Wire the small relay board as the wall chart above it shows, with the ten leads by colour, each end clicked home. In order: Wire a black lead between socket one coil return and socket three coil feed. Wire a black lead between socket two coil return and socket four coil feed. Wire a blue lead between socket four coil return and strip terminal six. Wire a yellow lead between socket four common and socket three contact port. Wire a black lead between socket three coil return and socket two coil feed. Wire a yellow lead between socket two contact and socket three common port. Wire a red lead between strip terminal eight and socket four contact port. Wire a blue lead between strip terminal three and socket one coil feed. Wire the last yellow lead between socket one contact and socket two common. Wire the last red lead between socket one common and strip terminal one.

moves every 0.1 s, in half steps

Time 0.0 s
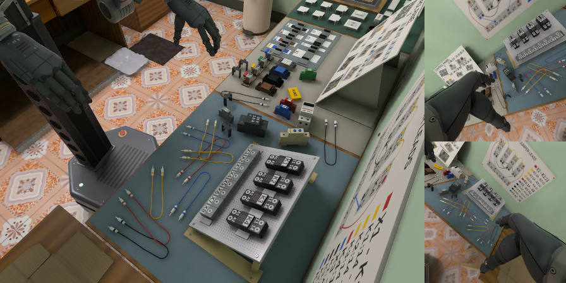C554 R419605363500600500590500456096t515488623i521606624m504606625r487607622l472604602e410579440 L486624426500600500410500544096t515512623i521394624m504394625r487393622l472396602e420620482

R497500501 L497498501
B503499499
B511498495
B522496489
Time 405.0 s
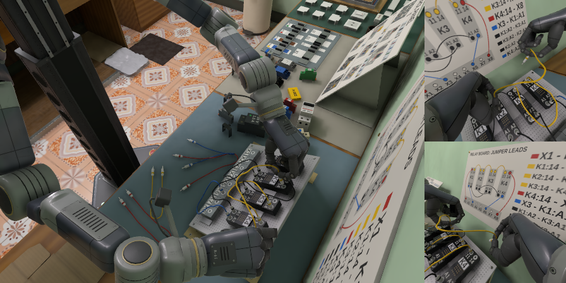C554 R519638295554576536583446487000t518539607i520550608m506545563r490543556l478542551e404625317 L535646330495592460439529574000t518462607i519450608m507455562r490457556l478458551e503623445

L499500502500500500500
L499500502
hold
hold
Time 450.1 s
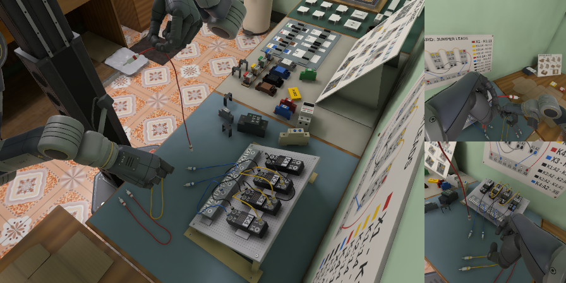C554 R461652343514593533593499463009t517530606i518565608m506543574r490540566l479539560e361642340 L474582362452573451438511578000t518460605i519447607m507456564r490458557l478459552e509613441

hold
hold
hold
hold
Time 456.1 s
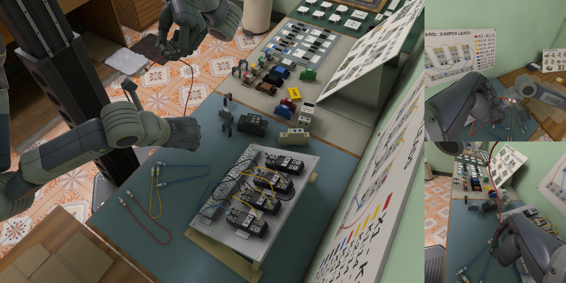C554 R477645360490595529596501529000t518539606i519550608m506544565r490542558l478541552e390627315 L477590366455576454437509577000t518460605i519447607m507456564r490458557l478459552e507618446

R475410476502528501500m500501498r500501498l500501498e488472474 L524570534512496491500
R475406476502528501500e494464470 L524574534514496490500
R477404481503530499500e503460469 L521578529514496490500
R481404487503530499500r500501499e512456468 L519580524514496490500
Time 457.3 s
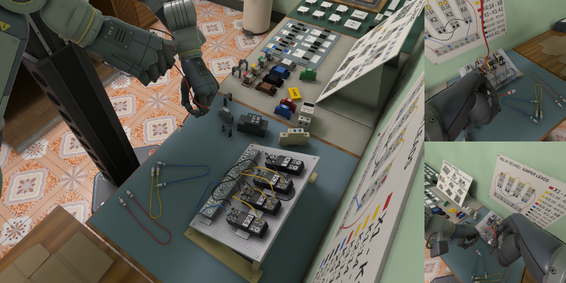C554 R472587358512593533595499467000t518539606i519550608m506545563r490543556l478542551e405590299 L484639373473593474431500573000t518460605i519447607m507456564r490458557l478459552e478643465

R502464507500510500500 L497528497504500495500
R500478506500506500500 L498518499503498497500
R499490504
L499502502
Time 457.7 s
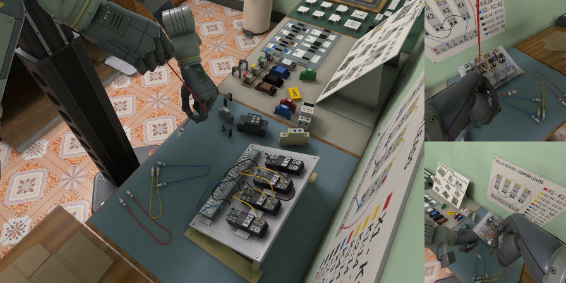C554 R473584359513593533593500464000t518539606i519550608m506545563r490543556l478542551e408585300 L484642373475593475431500572000t518460605i519447607m507456564r490458557l478459552e474645465

R497498501
hold
L497500501
hold
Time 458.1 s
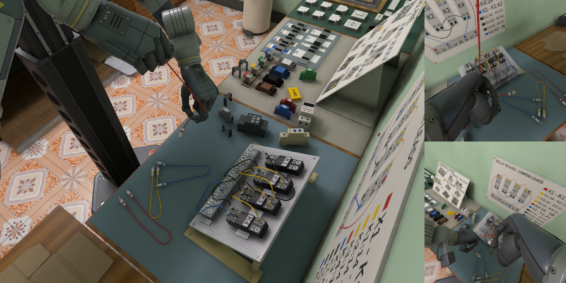C554 R473584359513593533593500464000t518539606i519550608m506545563r490543556l478542551e408585300 L484642373475594475431501572000t518460605i519447607m507456564r490458557l478459552e474645465

hold
hold
hold
Lt500501500i500499500m500500502r500500502l501500501
Lt500507501i499493501l501501504
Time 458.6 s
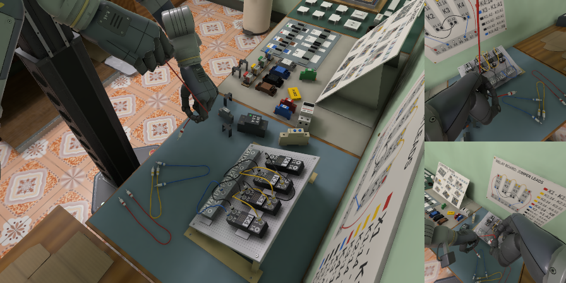C554 R473584359513593533593500464000t518539606i519550608m506545563r490543556l478542551e408585300 L483642373475593475431500572000t518460605i519446607m507456565r490458558l478459552e474645465

Lt500511501i499489501m500501505r500500505l501503505
Lr500501504l500502506
Lm500500506
Lm500500506r500500502l500500502
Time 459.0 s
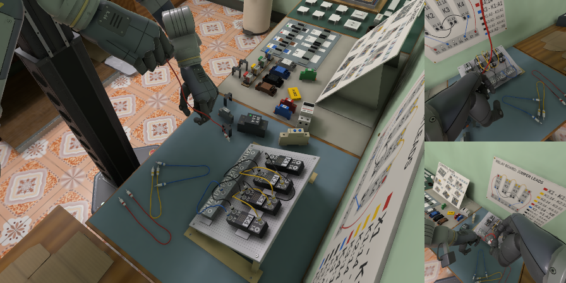C554 R473583359513593533593500464000t518539606i519550608m506545563r490543556l478542551e408585300 L484642373474593475431500572009t518470606i518436608m507456570r490459563l479461559e474645465

Lr500500502
L501500504500502500500
L515504523500504500500r500500502
L531510543500506500500r500501501
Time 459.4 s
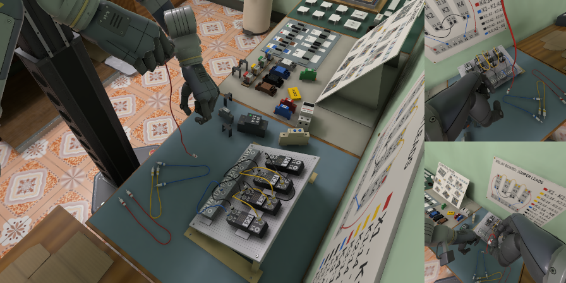C554 R473584359513593533593500464000t518539606i519550608m506545563r490543556l478542551e408585300 L485643374474593476432500573010t518470606i518435608m507456574r490459565l479461559e473645466

L540520559500508500500r500501501e448512537
L543530564500510500500e440512531
R499498502500502500500 L532536548500508500500e440512514
L516536525500506500500e447510500
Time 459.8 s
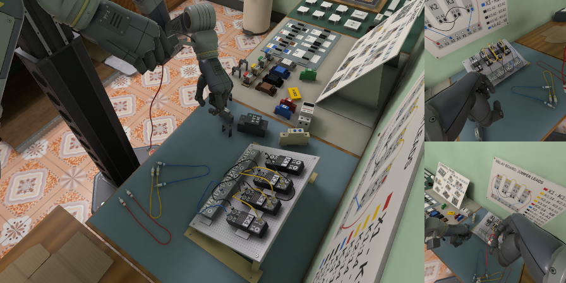C554 R473583359513593533593500464000t518539606i519550608m506545563r490543556l478542551e408585300 L493649386472593477436500577010t518471606i518435608m507456574r490460566l479461559e459648472

L505524510e470506495
hold
hold
L499500502
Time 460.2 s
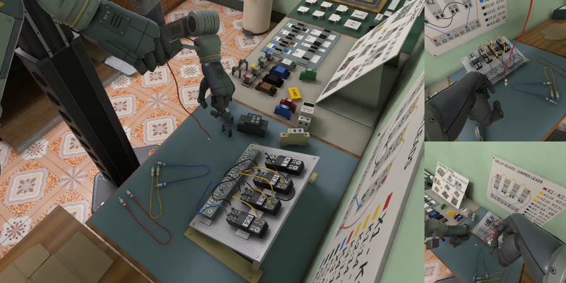C554 R473583359513593533593500463000t518539606i519550608m506545563r490543556l478542551e408584300 L494652387472593477437500578010t518471606i518435608m507456574r490460566l479461559e455649471

hold
hold
hold
hold
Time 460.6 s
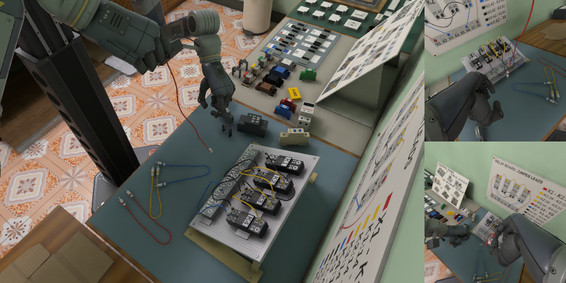C554 R473583359513593533593500463000t518539606i519550608m506545563r490543556l478542551e408584300 L494652387472593477437500578010t518471606i518435608m507456574r490460566l479461559e455649471

hold
hold
hold
hold
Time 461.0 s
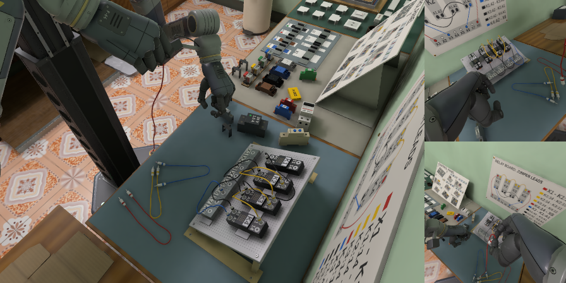C554 R473583359513593533593500463000t518539606i519550608m506545563r490543556l478542551e408584300 L494652387472593477437500578010t518471606i518435608m507456574r490460566l479461559e455649471

hold
hold
hold
hold
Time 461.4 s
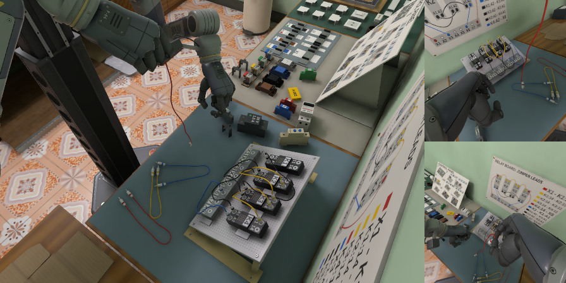C554 R473583359513593533593500463000t518539606i519550608m506545563r490543556l478542551e408584300 L494652387472593477437500578010t518471606i518435608m507456574r490460566l479461559e455649471

hold
hold
hold
hold
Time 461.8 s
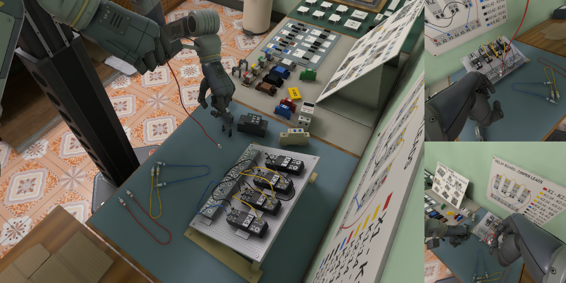C554 R473583359513593533593500463000t518539606i519550608m506545563r490543556l478542551e408584300 L494652387472593477437500578010t518471606i518435608m507456574r490460566l479461559e455649471

hold
hold
hold
hold
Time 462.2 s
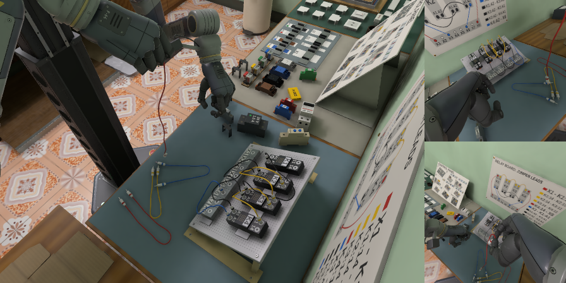C554 R473583359513593533593500463000t518539606i519550608m506545563r490543556l478542551e408584300 L494652387472593477437500578010t518471606i518435608m507456574r490460566l479461559e455649471

hold
hold
hold
hold
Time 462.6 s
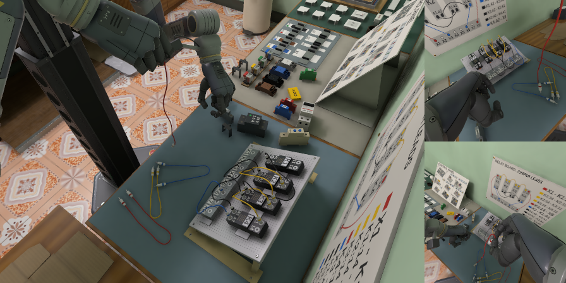C554 R473583359513593533593500463000t518539606i519550608m506545563r490543556l478542551e408584300 L494652387472593477437500578010t518471606i518435608m507456574r490460566l479461559e455649471

hold
hold
hold
hold
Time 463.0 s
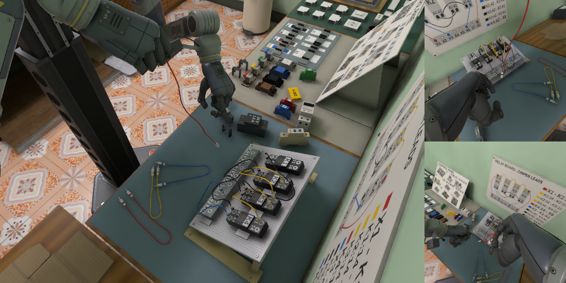C554 R473583359513593533593500463000t518539606i519550608m506545563r490543556l478542551e408584300 L494652387472593477437500578010t518471606i518435608m507456574r490460566l479461559e455649471

hold
hold
hold
hold
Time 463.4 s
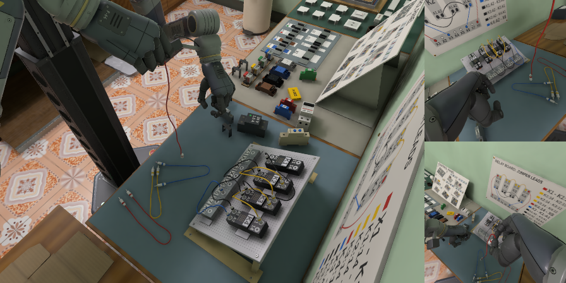C554 R473583359513593533593500463000t518539606i519550608m506545563r490543556l478542551e408584300 L494652387472593477437500578010t518471606i518435608m507456574r490460566l479461559e455649471

hold
hold
hold
hold
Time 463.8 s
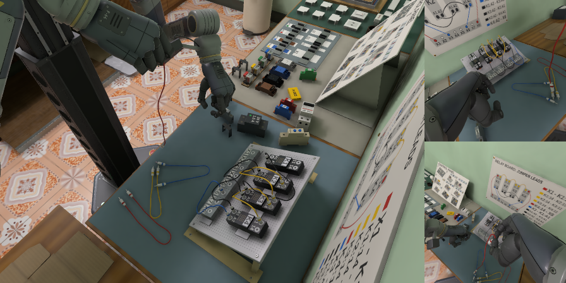C554 R473583359513593533593500463000t518539606i519550608m506545563r490543556l478542551e408584300 L494652387472593477437500578010t518471606i518435608m507456574r490460566l479461559e455649471

hold
hold
hold
hold
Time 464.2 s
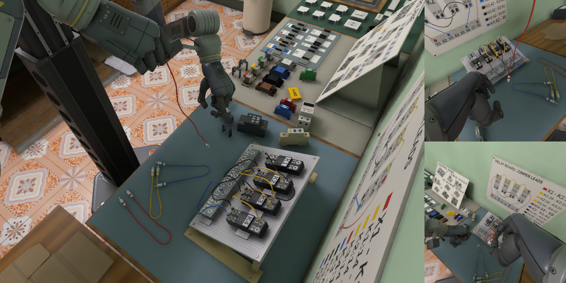C554 R473583359513593533593500463000t518539606i519550608m506545563r490543556l478542551e408584300 L494652387472593477437500578010t518471606i518435608m507456574r490460566l479461559e455649471

hold
hold
hold
hold
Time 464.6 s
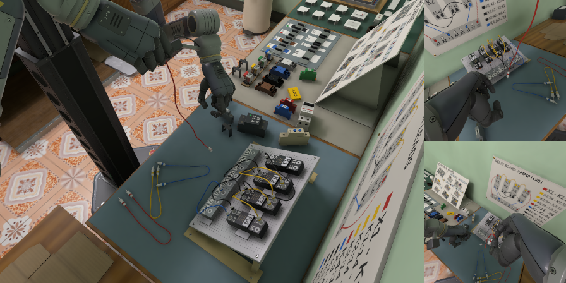C554 R473583359513593533593500463000t518539606i519550608m506545563r490543556l478542551e408584300 L494652387472593477437500578010t518471606i518435608m507456574r490460566l479461559e455649471

hold
hold
hold
hold
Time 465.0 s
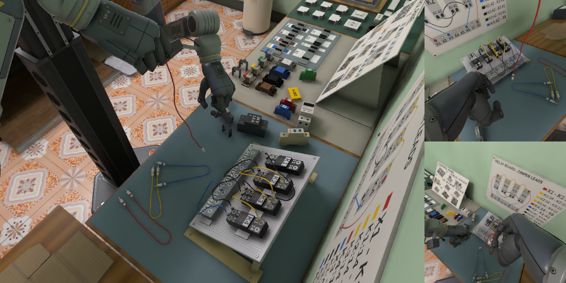C554 R473583359513593533593500463000t518539606i519550608m506545563r490543556l478542551e408584300 L494652387472593477437500578010t518471606i518435608m507456574r490460566l479461559e455649471

hold
hold
hold
hold
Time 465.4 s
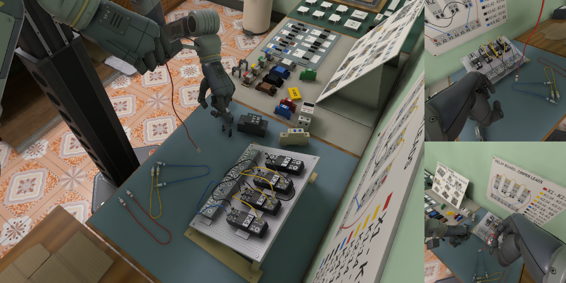C554 R473583359513593533593500463000t518539606i519550608m506545563r490543556l478542551e408584300 L494652387472593477437500578010t518471606i518435608m507456574r490460566l479461559e455649471

hold
hold
hold
hold
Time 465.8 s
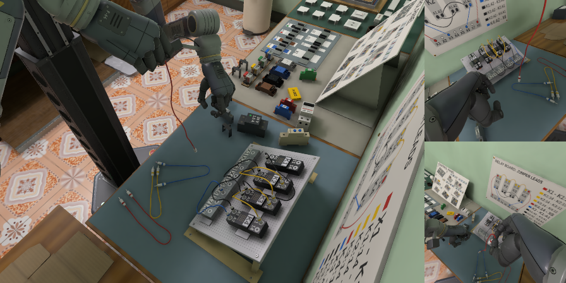C554 R473583359513593533593500463000t518539606i519550608m506545563r490543556l478542551e408584300 L494652387472593477437500578010t518471606i518435608m507456574r490460566l479461559e455649471

hold
hold
hold
hold
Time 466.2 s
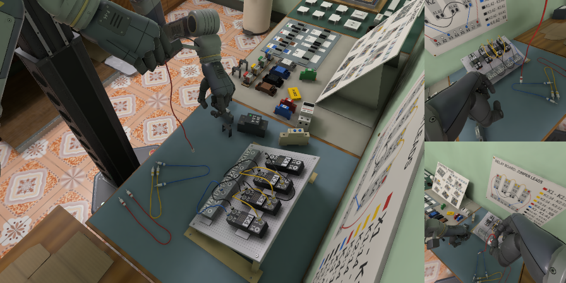C554 R473583359513593533593500463000t518539606i519550608m506545563r490543556l478542551e408584300 L494652387472593477437500578010t518471606i518435608m507456574r490460566l479461559e455649471

hold
hold
hold
hold
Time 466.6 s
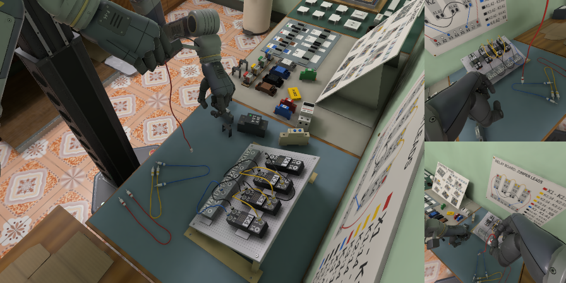C554 R473583359513593533593500463000t518539606i519550608m506545563r490543556l478542551e408584300 L494652387472593477437500578010t518471606i518435608m507456574r490460566l479461559e455649471

hold
hold
hold
hold
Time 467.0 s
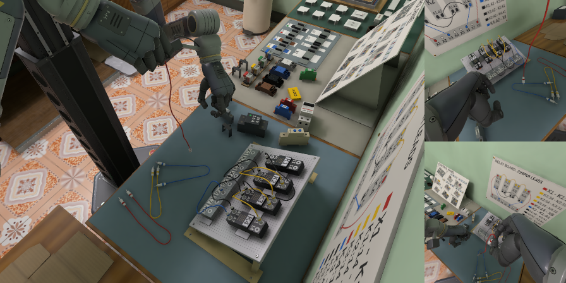C554 R473583359513593533593500463000t518539606i519550608m506545563r490543556l478542551e408584300 L494652387472593477437500578010t518471606i518435608m507456574r490460566l479461559e455649471

hold
hold
hold
hold
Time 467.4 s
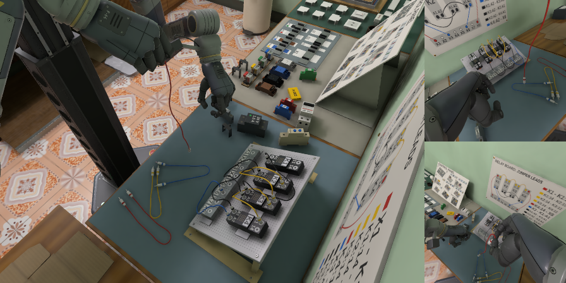C554 R473583359513593533593500463000t518539606i519550608m506545563r490543556l478542551e408584300 L494652387472593477437500578010t518471606i518435608m507456574r490460566l479461559e455649471

hold
hold
hold
L499504496502506501500
L501506485505514504500
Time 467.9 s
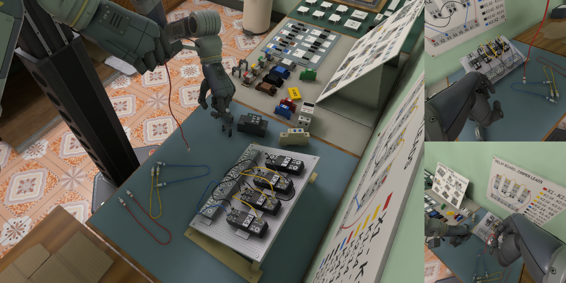C554 R473583359513593533593500463000t518539606i519550608m506545563r490543556l478542551e408584300 L494653386471593479440499580010t518471606i518435608m507456574r490460566l479461559e457649472

L503510475509522505500
L505512468510526508500
L505512463510528508500
L505512462510530508500
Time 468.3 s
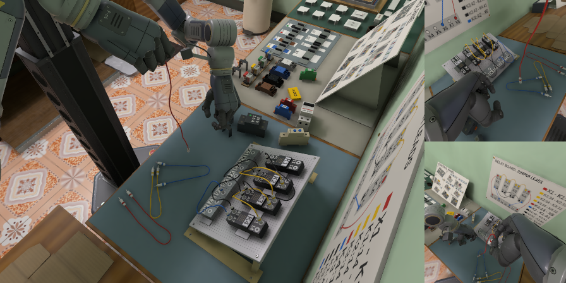C554 R473583359513593533593500463000t518539606i519550608m506545563r490543556l478542551e408584300 L495655380463593494457489590010t518471606i518435608m507456574r490460566l479461559e477642472

L504514461510530508500
L503514463511530510500
L503514463511530510500
L505514462510530508500
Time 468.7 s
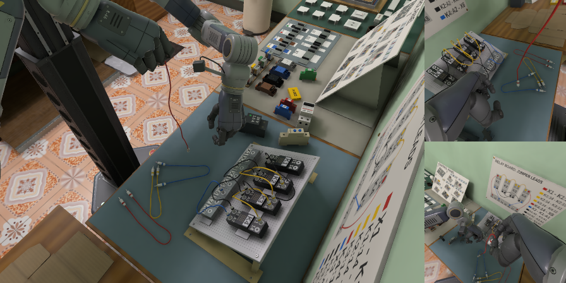C554 R473583359513593533593500463000t518539606i519550608m506545563r490543556l478542551e408584300 L496658372456589511480478596010t518471606i518435608m507456574r490460566l479461559e493634463

L504514461510530508500
L503514463512530509500
L500514464512530509500
L495512466510530508500
